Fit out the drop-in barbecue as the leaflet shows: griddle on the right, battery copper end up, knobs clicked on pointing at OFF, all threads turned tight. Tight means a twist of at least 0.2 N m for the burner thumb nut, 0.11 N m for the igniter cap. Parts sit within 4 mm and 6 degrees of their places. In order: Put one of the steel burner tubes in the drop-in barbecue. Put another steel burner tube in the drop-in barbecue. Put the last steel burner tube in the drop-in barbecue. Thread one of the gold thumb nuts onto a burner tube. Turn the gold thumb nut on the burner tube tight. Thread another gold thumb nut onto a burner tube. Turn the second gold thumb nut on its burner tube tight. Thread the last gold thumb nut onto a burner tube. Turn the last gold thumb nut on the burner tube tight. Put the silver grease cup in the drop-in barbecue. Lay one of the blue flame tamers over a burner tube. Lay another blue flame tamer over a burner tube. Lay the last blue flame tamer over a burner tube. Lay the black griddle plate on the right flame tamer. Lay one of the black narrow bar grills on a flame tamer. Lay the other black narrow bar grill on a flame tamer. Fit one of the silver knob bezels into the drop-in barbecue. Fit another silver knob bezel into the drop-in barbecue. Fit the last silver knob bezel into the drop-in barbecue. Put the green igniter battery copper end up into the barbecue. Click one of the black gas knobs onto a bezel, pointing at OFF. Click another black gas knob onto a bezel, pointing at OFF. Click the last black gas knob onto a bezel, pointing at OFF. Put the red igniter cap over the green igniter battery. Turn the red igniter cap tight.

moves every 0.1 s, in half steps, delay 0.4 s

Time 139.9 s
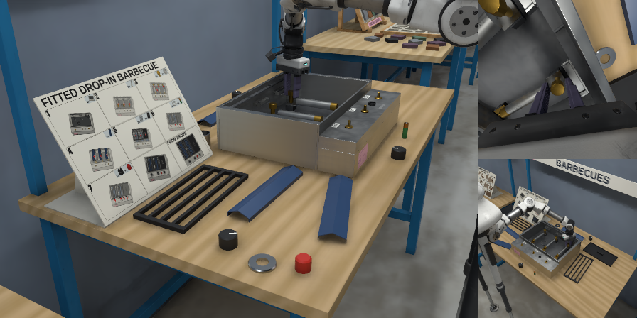C525 R544622634500600500430500571031e543528551

hold
R500500500500500500468
hold
hold
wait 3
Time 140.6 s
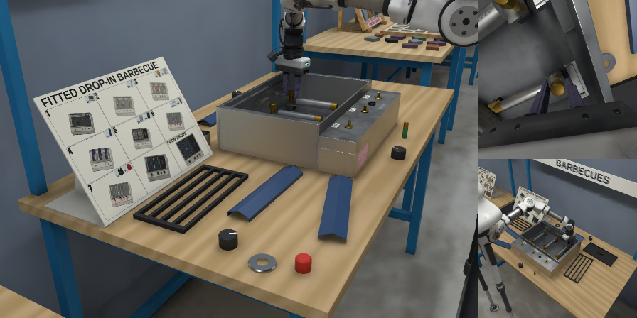C525 R544622634500600500428500570031e543528551

R502500500500524500500
R502500500500568500500
R502500500500602500500
R502500500500614500500
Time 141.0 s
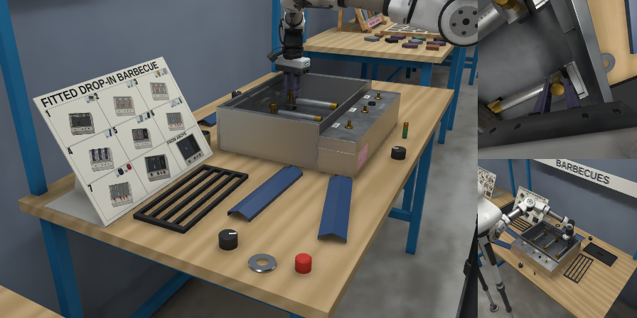C525 R544622634500600500428499570023e543528551

R502500500500614500500
R502500500500614500500
R502500500500614500500
R502500500500614500500
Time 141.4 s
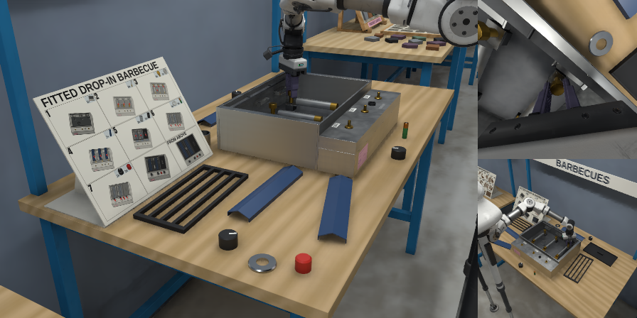C525 R544622634500600501483499598023e542530550

R502500500500614500500
R502500500500616500500
R502500500500616500500
R502500500500614500500
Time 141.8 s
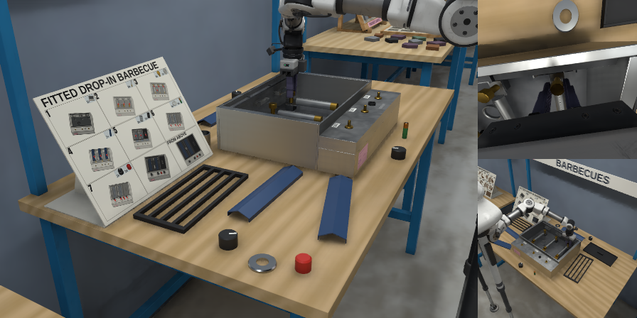C525 R544622634500600501560500580023e541533549

R502500500500614500500
R502500500500614500500
R502500500500614500500
R502500500500614500500
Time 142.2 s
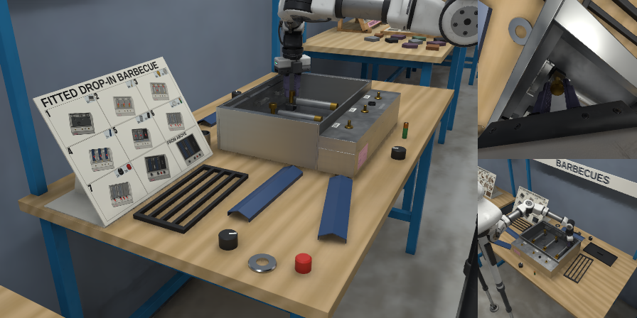C525 R544622634500600501600500510023e540536548

R502498500500616500500
R502498500500616500500
R502498500500614500500
R502498500500614500500
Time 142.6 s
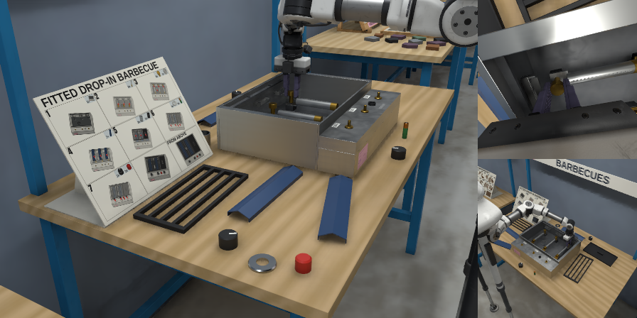C525 R544622634500600500575500434023e540538547

R502498500500614500500
R502498500500614500500
R502498500500614500500
R502498500500616500500
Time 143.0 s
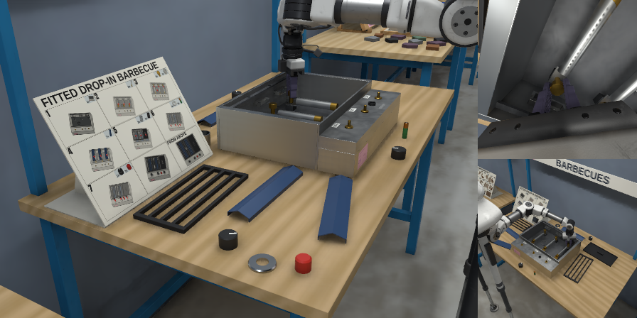C525 R544622634500600500502500400023e539540547

R502498500500616500500
R502498500500614500500
R502498500500590500500
R502498500500546500500
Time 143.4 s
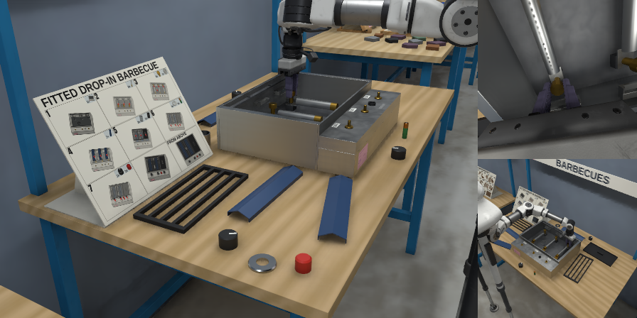C525 R544622634500600500428500431023e539541547

hold
hold
R502498500500500500510
R502498500500500500508
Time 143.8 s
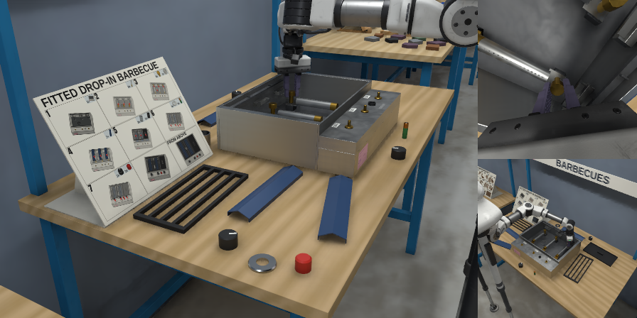C525 R544622634500600500401500485023e539542546

hold
hold
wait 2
R500500500500492500500
R500500500500454500500
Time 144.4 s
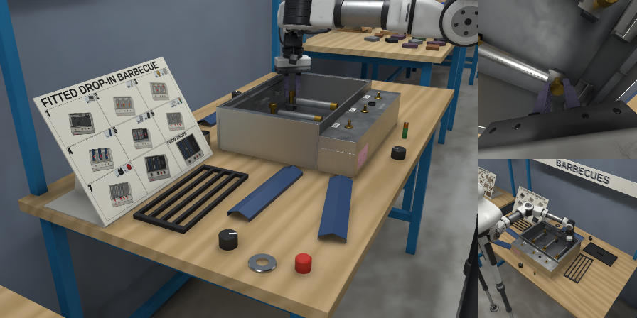C525 R544622634500600500401500486030e539542546

R500500500500412500500
R500500500500392500500
R500500500502388500500
R500500500502386500500
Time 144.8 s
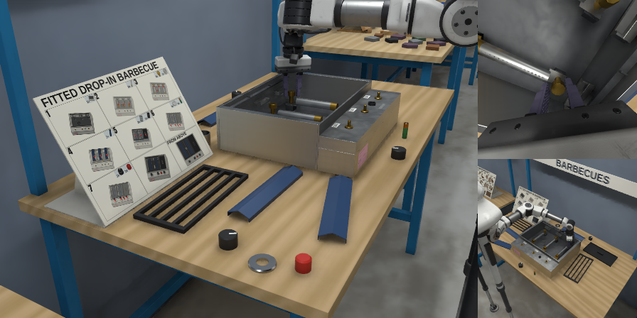C525 R544621634500600500402500480031e539542546

R500500500500386500500
R500500500500386500500
R500500500500386500500e502490504
R500500500500386500500
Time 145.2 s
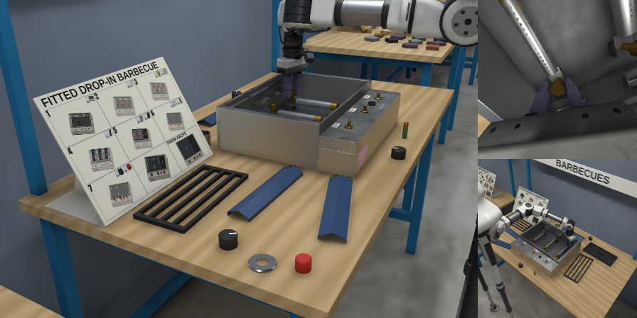C525 R544621634500600500444500417031e539541546

R500500500500386500500
R500500500502388500500
R498500500502388500500
R498500500500386500500
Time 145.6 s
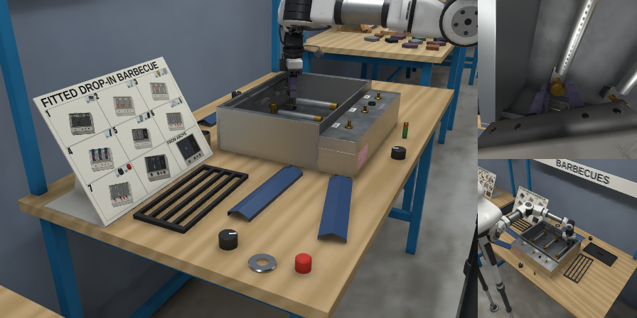C525 R544622634500600500523500403031e540539547

R500500500500386500500
R500500500500386500500
R500500500500386500500e504482504
R500500500500386500500
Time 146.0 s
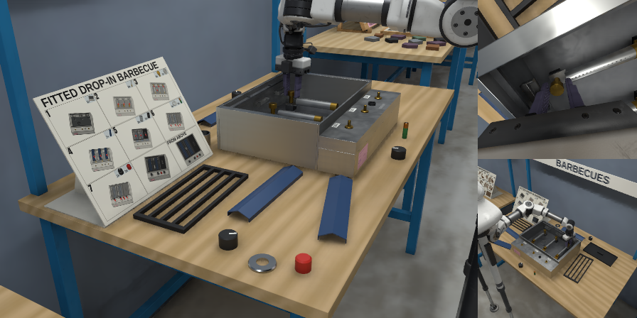C525 R544622634500600500587500451031e540538548

R500498500500388500500
R500500500500388500500
R500500500500386500500
R502500500500386500500
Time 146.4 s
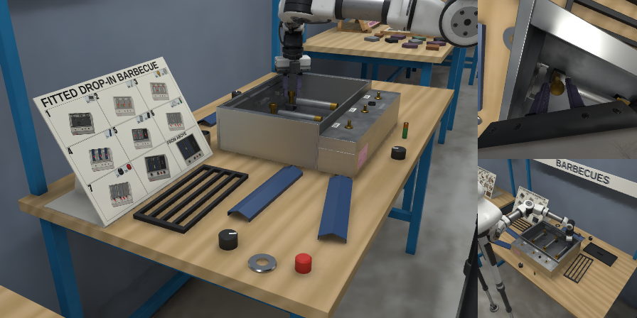C525 R544622634500600500595500531031e540535549

R500500500500386500500
R500500500500388500500
R500500500500388500500
R500500500500386502500
